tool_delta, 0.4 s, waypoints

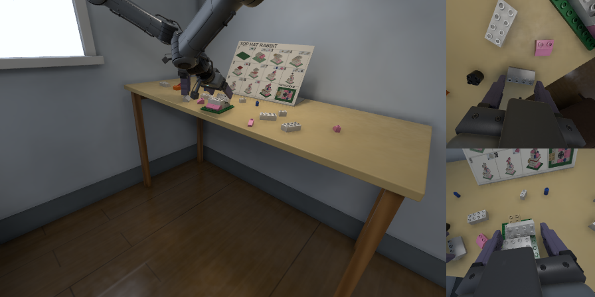R 1 214 924, 42 62 67, 85 0 -53, 80. L -164 238 1041, 0 100 0, -5 0 -100, 63. Base. Camera 1026, 2 46 89, 100 -5 0

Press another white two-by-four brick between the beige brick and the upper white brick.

R501499520500500500500 L501500499 B499500500
